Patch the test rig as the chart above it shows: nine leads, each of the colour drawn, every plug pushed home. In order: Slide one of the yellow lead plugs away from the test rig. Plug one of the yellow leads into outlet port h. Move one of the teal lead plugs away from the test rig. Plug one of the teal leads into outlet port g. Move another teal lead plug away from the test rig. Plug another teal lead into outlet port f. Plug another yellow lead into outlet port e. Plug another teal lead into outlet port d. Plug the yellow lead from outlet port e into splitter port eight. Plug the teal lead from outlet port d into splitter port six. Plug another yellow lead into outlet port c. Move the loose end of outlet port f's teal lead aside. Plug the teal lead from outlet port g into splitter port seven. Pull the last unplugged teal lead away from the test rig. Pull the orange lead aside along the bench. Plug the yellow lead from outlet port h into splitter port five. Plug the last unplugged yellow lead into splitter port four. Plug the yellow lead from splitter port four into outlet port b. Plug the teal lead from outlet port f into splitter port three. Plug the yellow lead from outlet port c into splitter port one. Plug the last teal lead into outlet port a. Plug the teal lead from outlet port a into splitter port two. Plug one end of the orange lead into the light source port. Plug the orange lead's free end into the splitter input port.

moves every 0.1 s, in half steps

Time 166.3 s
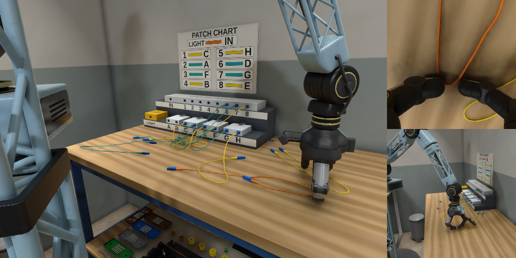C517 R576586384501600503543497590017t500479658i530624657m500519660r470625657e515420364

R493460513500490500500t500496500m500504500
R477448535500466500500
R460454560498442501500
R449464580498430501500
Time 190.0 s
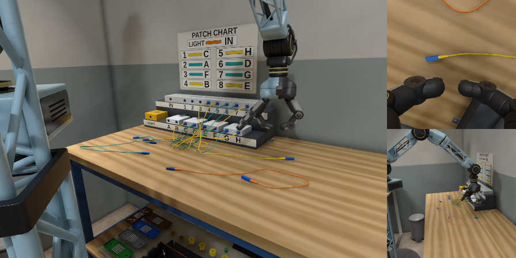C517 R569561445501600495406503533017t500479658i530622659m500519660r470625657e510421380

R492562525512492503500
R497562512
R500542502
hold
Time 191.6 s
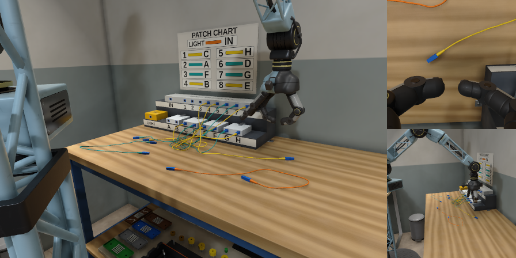C517 R572556445500600500435500576017t500479658i530622659m500519660r470625657e506416381

R519506480500588500500
R519526482500588500500
R519546480498586500500
R515562481498576500500
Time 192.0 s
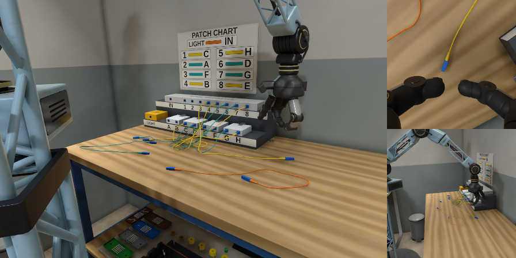C517 R576561441500600500493500600017t500479658i530622659m500519660r470625657e505418387

R512568484500562500500
R509558488500544500500
R506542493500528500500
R502520499
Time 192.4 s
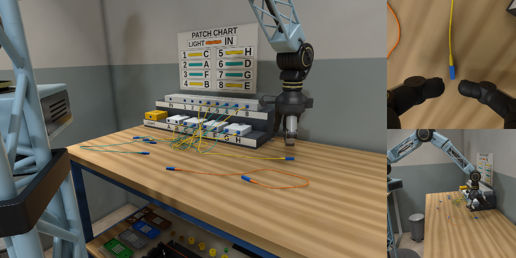C517 R578572439500600500528500596017t500479658i530622659m500519660r470625657e507426392

R499506498500504498500
hold
R498498500500500500500
R500500500
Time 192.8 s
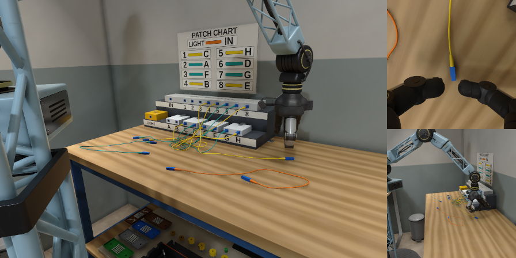C517 R578573439500600500530500596017t500479658i530622659m500519660r470625657e507426392

hold
hold
hold
R487516503502500499500
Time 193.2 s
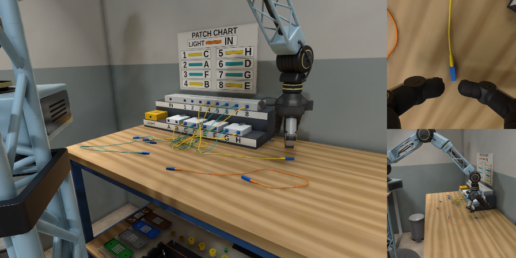C517 R578573439500600500529500596017t500479658i530622659m500519660r470625657e507426392

R474536506507500498500
R469552507509500498500
R476554504507500498500t500502499i500502498m500499500
R485546502t500505499m500495500
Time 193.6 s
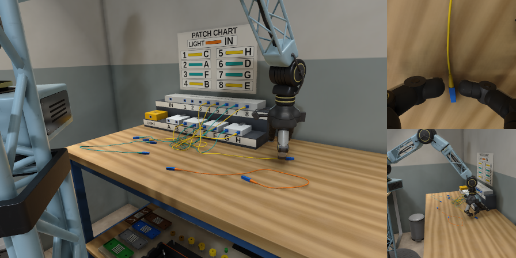C517 R573584440502600505530495595016t500479658i530622660m500518660r470625657e508428392

R491534502
R498516500t500504500i500503497m500495500
Rt500503500m500495500
Rt500503501m500495500
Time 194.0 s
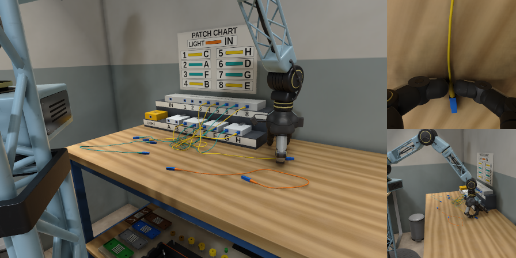C517 R572587440502600505529495595005t500484658i530621660m500512660r470625657e509431393

Rt500503500m500495500
Rt500504500m500495500
Rt500504500
Rt500504500
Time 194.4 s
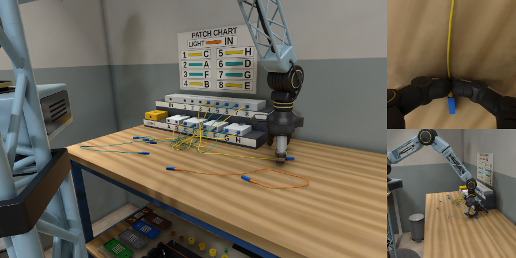C517 R572587440502600505529495595000t500487658i530621661m500508661r470625657e509431393

Rt500502498m500495497r500499501
Rt500508494i500501499m500485490r500494505
Rt500514490i500497503m500476482r500493506
Rt500516489i500493505m500473480r500493506
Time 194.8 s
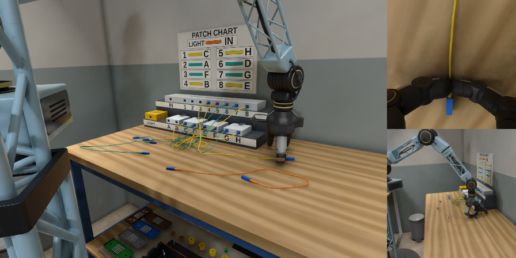C517 R572587440502600505529495595000t500488658i530618663m500508660r470620661e509431393

R498496500t500517489i500492506r500492506
R493478494i500492505m500473480r500492506
R485454486502498500500t500517488i500492505m500472479r500492506
R464426472502486500500i500492505r500492505
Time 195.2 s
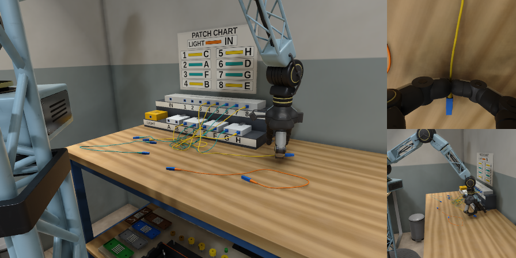C517 R570581438502600506528494596000t500488658i530608670m500507661r470611668e508426391

R441410463501470502500t500517488i500492505r500492505
R417410467500452506500t500518488i500492504r500492505
R401422474498442508500r500492504
R389442497498440508500i500496502
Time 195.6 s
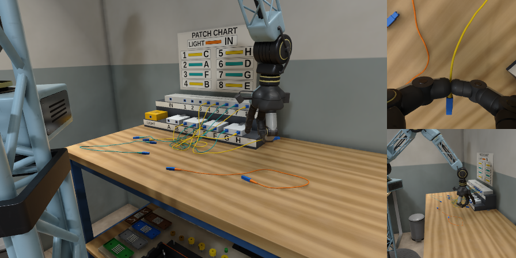C517 R553564432497600506494494600000t500488658i530599674m500508661r470601674e500408380

R382456526498442508500i500495502m500471478r500496502
R379470548498444508500r500496502
R381480563496448507500
R382486570497452505500
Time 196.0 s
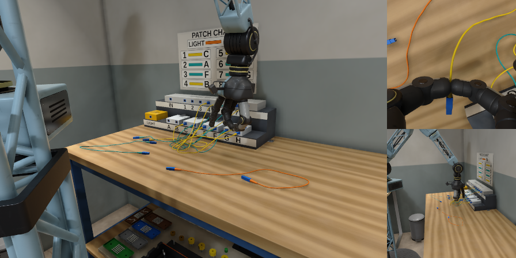C517 R529558442492600502458495590000t500488658i530595676m500507661r470596676e492400381

R382490576497456505500e472494536
R384492576497462505500e475498541
R388494579497466505500e471502551
R391498584499472504500
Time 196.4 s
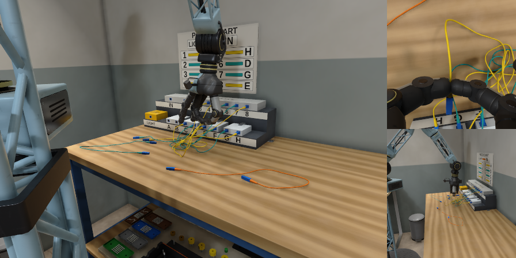C517 R505556458490599497435495576000t500488658i530595676m500507661r470596676e486399390

R390500586500478502500
R394502587500484502500
R397504590500488502500
R399506592500492502500
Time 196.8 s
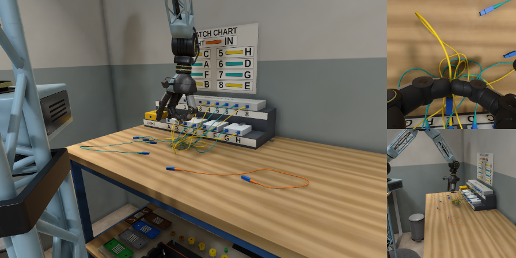C517 R484557476489599496427495568000t500488658i530595676m500507661r470596676e478401403

R398506594500492502500
R400510597502492500500
R408516597502494500500
R433530597500496500500
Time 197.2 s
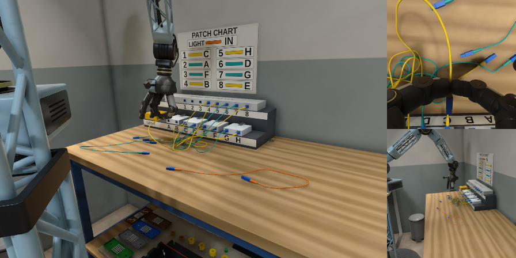C517 R464560496489599495424495565000t500488658i530595676m500507661r470596676e469407418

R463542598500496500500
R500554593
R525556582
R534544562
